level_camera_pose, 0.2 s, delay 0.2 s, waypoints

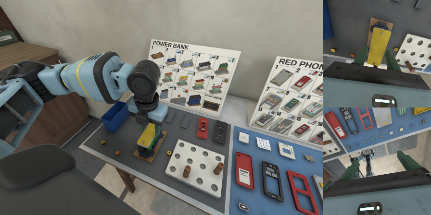R 389 236 -17, 0 100 0, 88 0 -47, 110. L -42 375 284, -1 100 0, 91 1 -41, 51. Base. Head 28 43. Camera 465, 0 68 73, 100 0 0
R597559246500600500588500453110 L489594321499600500591501459051 B500500500 E500500

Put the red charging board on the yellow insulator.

L491589322499600500591501459051 B500500499
